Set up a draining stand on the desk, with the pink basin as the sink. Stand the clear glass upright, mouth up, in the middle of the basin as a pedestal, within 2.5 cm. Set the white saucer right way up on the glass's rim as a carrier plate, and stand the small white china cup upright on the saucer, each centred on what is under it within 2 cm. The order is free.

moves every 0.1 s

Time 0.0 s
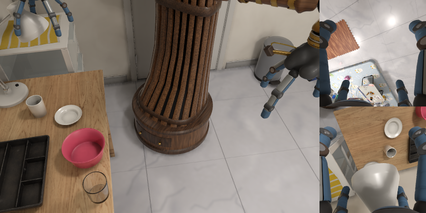C547 R384635491500599484427489433195t500390679i609500679m500609679r391500679e406594601 L595635381496599486452510587195t500610679i610500679m500390679r390500679e522570462

R500499502 L500499502
Li503500499r497500499
Li513500495r487500495
Li523500489r477500489
Li529500483r471500483
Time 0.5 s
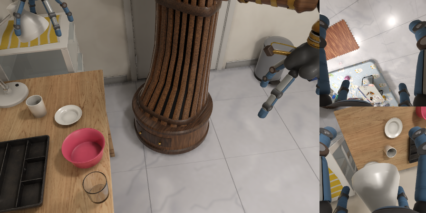C547 R384635491500599484427489433195t500390679i609500679m500609679r391500679e406594601 L595635381496599486452510587195t500610679i627500672m500390679r373500672e522570462

Li523500484r477500484
Li513500490r487500490
Li506500495r494500495
Li505500496r495500496
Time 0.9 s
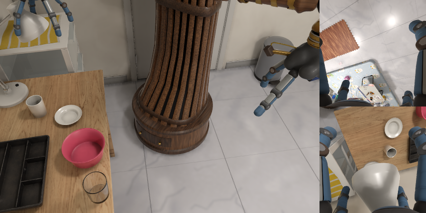C547 R384635491500599484427489432195t500390679i609500679m500609679r391500679e406594601 L595635381496599486452510587195t500610679i644500660m500390679r356500660e522570462

Rm500501500 L500499501i503500497m500501500r497500497
R502494500 L491499500499500501500t500494500m500506500
R504486498 L477498498499499502500t500488500m500512500
R508478497498500500500 L463498495498498503500t500488500m500512500
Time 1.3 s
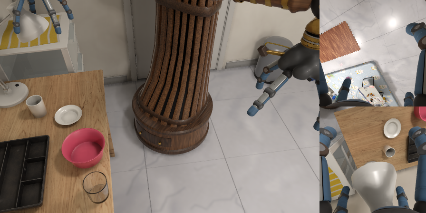C547 R386630490500599484427489433195t500390679i609500679m500610679r391500679e405593600 L588635380494599485451510587181t500601679i646500657m500399679r354500657e520569463

R513471497496500501500 L452498494498498504500t500491500m500511500
R523474502493500502500m500499500 L449498494498498504500t500494500m500511500e472493511
R536485509491500502500e531517515 L451498494498498504500t500496500m500511500e473492511
R539495513491501502500e543521520 L458498495498498504500t500495500m500511500e479493509
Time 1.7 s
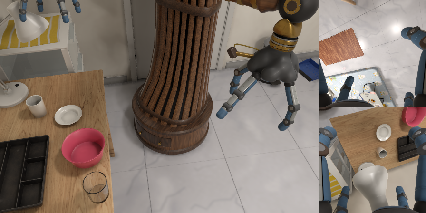C547 R397622491497596473427479435195t500390679i609500679m500609679r391500679e412597603 L566635377489598481448510585160t500592679i646500657m500413679r354500657e508567469

R530501512492501501500e539517517 L471498497t500493500m500511500
R522506509494500501500e524509517 L479500498499499502500t500492500m500511500
R518509509496500501500e509502520 L480500497499499502500t500492500m500512500
R517509509496500501500e498497523 L478499497499499502500t500492500m500512500
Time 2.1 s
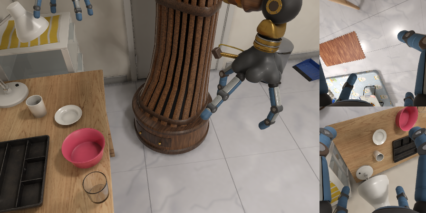C547 R407624495494593464427471438195t500390679i609500679m500609679r391500679e425602613 L556635375486597480446510583136t500583679i646500657m500427679r354500657e502566472

R519510510495500501500e487492530 L475498497499499502500t500492500m500512500
R524512513494500501500e473484538 L467498496498499503500t500492500m500505500
R528514516493499500500e471480540 L460498496498499504500t500492500m500505500
R527514516493499500500e477482534 L455498495498498504500t500492500m500504500
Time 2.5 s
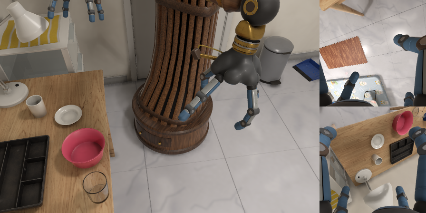C547 R418630500492589455428464441195t500390679i609500679m500609679r391500679e416596630 L539635373482596477444509582118t500572679i646500657m500435679r354500657e496563476

R524512513494500500500e480483525 L451498493498498504500t500489500
R515507507496500500500e486488513 L449499492498498504500t500499499i499500501m500504499r501500501
R506502502 L448500492498498505500t500492498i496500504m500514497r504500504
L448499492498498505500t500496500i500500501m500501500r500500501
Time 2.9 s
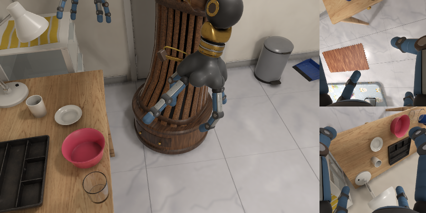C547 R423633502491587451428460443195t500390679i609500679m500609679r391500679e411591637 L516634369476594474440507580100t500564678i645500659m500444677r355500659e488559481

L449498493498498505500t500492499i498500501m500507499r502500501
L449498493498498505500t500499501i501500499m500493502r499500499e486490507
L449498493497498505500i503500497m500495501r497500497e487489506
L449498493497498505500i505500496r495500496e489490505
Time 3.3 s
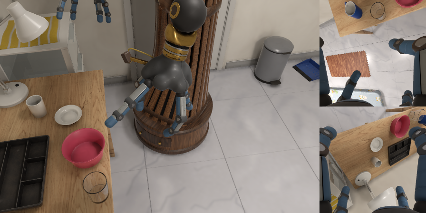C547 R423633502492587451428461443195t500390679i609500679m500609679r391500679e410591637 L495634366472591471437506578101t500561679i642500661m500441679r358500661e482555485

L449499493498498505500i505500496r495500496e491490503
L449499493498498505500i503500497r497500497e492491502
L450499493498498505500i500500499r500500499e494492501
L450498493498498505500i501500499r499500499e495492499
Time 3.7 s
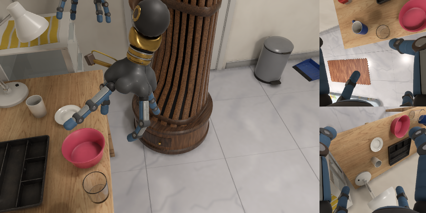C547 R423633502492587451428461443195t500390679i609500679m500609679r391500679e410591637 L468634362465588467434502575103t500562679i643500660m500439679r357500660e478551487

L451498493498498505500i503500497r497500497e497492497
L458499494498499504500i503500497r497500497e499493496
L468498495498499503500i504500497r496500497
L483498497i504500496r496500496
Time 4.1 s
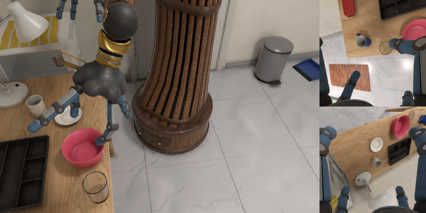C547 R423633502492587451428461443195t500390679i609500679m500609679r391500679e410591638 L450633359462585465432501574103t500562679i644500659m500439679r356500659e476548486

L496499500i503500497r497500497
Li501500499r499500499
L503499500500500501500
hold
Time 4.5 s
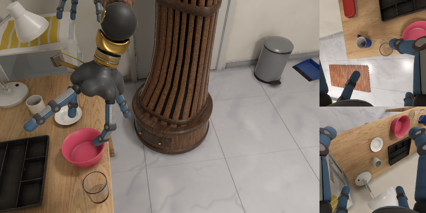C547 R423633502492587451428461443195t500390679i609500679m500609679r391500679e410591638 L449633359462585464432500574103t500562679i646500657m500439679r354500657e476547486

hold
R502499501
R503499501 L503499501
hold
hold
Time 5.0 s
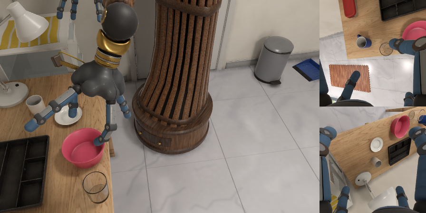C547 R423632502492587451428461443195t500390679i609500679m500609679r391500679e410591638 L450633359461585464432500574103t500562679i646500657m500439679r354500657e476547486

hold
L502500501
R502503500e500506497 L502503501e501504497
R502508500e500511497 L501508501e501509497
R501513501e500516497 L501513500e502514497
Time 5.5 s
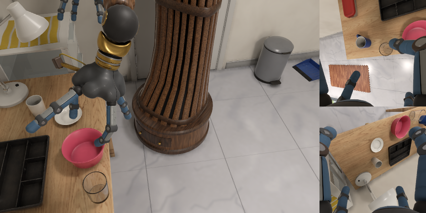C547 R424634502492587451428461443195t500390679i609500679m500609679r391500679e410593637 L450635359461585464432500574103t500562679i646500657m500439679r354500657e476550486

R501517501e500519498 L502517500e502518496
R501522500e500521498 L502522500e503521496
R502526500e501521498 L501525501e504523496
R502523500e501521498 L502523501e503522497
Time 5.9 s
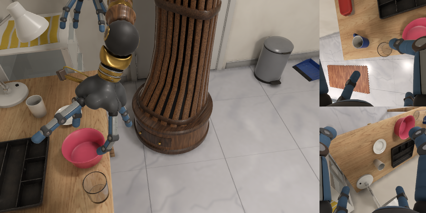C547 R423645502492587451428461443195t500390679i609500679m500609679r391500679e410601638 L450645359462585464432500574103t500562679i646500657m500439679r354500657e476559486

R502518501e500521498 L502519501e502520497
R502518501e500521498 L501518501e502519497
R501519501e501521497 L501519501e502520497
R501518500e501521497 L502518500e502520497
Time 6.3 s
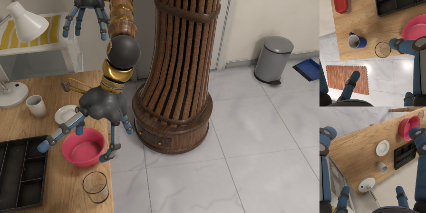C547 R423654502492587451428461443195t500390679i609500679m500609679r391500679e410610638 L450655360461585464432500574103t500562679i646500657m500439679r354500657e476568486

R502519500e500521497 L502518500e502519496
R502519500e500521497 L502518500e501519497
R501519500e501522498 L501519501e502520497
R501519501e501521498 L501519501e502520497
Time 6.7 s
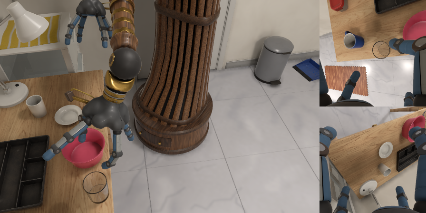C547 R423663502492587451428461443195t500390679i609500679m500609679r391500679e410619638 L450663359461585464432500574103t500562679i646500657m500439679r354500657e476577486

R502520501e500521498 L501520501e502520497
R502519500e500521497 L502519500e502520497
R501519500e501521497 L502518500e502520497
R501518501e501521498 L502518500e502520497
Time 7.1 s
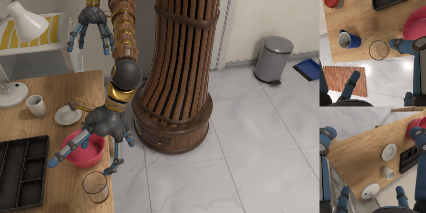C547 R423672502492587451428461443195t500390679i609500679m500609679r391500679e410628638 L450672359461585464432500574103t500562679i646500657m500439679r354500657e477586486

R502518501e500521498 L501519501e501520497
R502519500e500521497 L501519501e501520497
R501520500e501521497 L501519501e502520497
R501519500e501521498 L502518500e502520497
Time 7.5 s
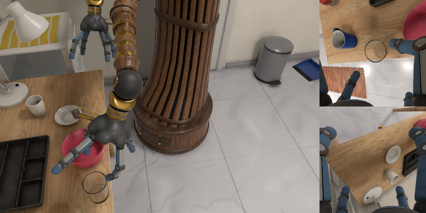C547 R423681502492587451428461443195t500390679i609500679m500609679r391500679e410637638 L450682359461585464432500574103t500562679i646500657m500439679r354500657e476595486

R501515501e500521497 L502515500e501518497
R502510501e500520496 L501511500e499515498
R502506500e501512497 L501506501
R501502500
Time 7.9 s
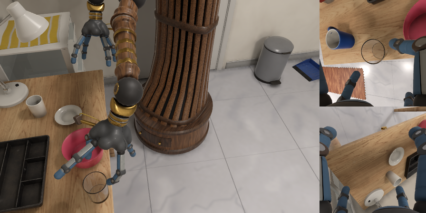C547 R424686502492587451428461443195t500390679i609500679m500609679r391500679e410645637 L450687359461585464432500574103t500562679i646500657m500439679r354500657e476601486

hold
hold
hold
hold
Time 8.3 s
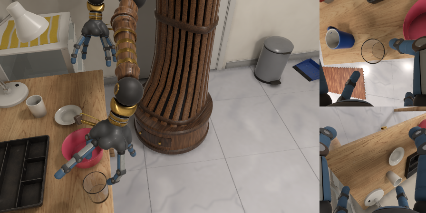C547 R424686502492587451428461443195t500390679i609500679m500609679r391500679e410645637 L450687359461585464432500574103t500562679i646500657m500439679r354500657e476601486

L498510497
L495521493
L494527490
L493527489t500497500m500503500
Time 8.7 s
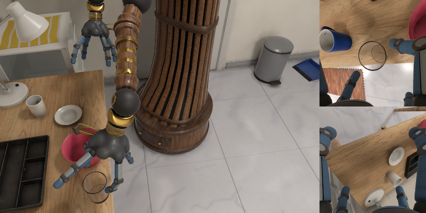C547 R424686502492587451428461443195t500390679i609500679m500609679r391500679e410645637 L447697356462585465432500574103t500562679i646500657m500439679r354500657e480603481

L494522492t500495500m500505500
L496516495t500495500m500505500
L499507498t500495500m500505500
L501501500t500493498i498500502m500510498r502500502
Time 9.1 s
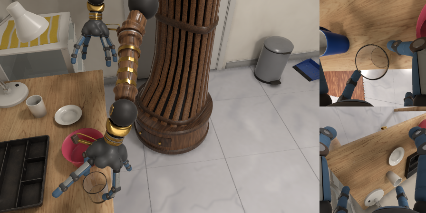C547 R424686502492587451428461443195t500390679i609500679m500609679r391500679e410645637 L445703354462585465432500574091t500555679i646500657m500444679r354500657e486605476

Lt500498500i499500500m500502500r501500500
Li500500499r500500499
Lt500499501i501500499m500501501r499500499
Lt500492500m500508500
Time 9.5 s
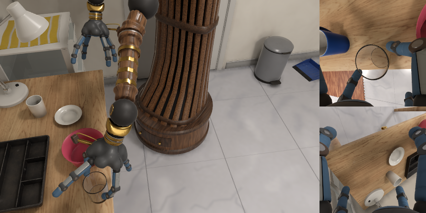C547 R424686502492587451428461443195t500390679i609500679m500609679r391500679e410645637 L445703354461585464432500574085t500553679i646500657m500448679r354500657e486605476

L501499501t500499500m500502500
Lt500492498i497500503m500512497r503500503
Lt500482494i493500506m500525491r507500506
Lt500472489i492500506m500538483r508500506
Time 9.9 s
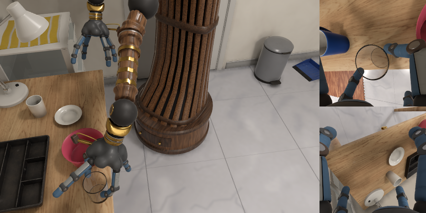C547 R424686502492587451428461443195t500390679i609500679m500609679r391500679e410645637 L445703354461585464432500574072t500546678i642500661m500455678r358500661e486605476

Lt500473488i492500506m500539481r508500506
Lt500473488i492500506m500539481r508500506
Li492500505r508500505
Li492500505r508500505
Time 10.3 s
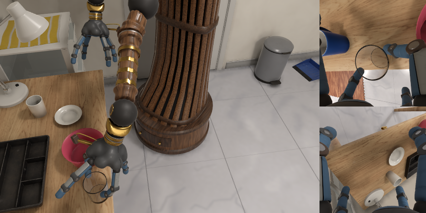C547 R424686502492587451428461443195t500390679i609500679m500609679r391500679e410645637 L445703354461585464432500574070t500545678i632500668m500455678r368500668e486606476

Li492500505r508500505
Li492500505r508500505
Li492500505r508500505
L501498501i491500504r509500504
